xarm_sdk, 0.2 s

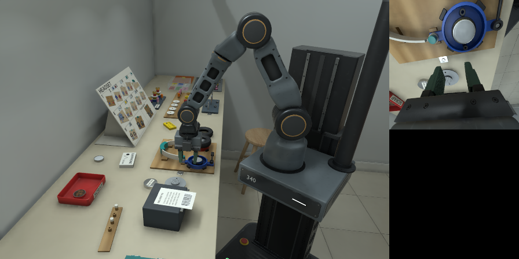R 249 -286 64, 0 1 -100, -58 81 1, 43. Base. Camera 898 312 621, -67 -59 -44, -67 74 3
arm.set_servo_cartesian([248.5, -285.7, 64.2, 179.6, 0.0, -144.4])
arm.set_gripper_position(391)
base.move(0.0, 0.0, 0.0)

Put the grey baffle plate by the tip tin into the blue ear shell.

arm.set_servo_cartesian([297.9, -276.9, 59.1, 179.6, 0.0, -144.4])
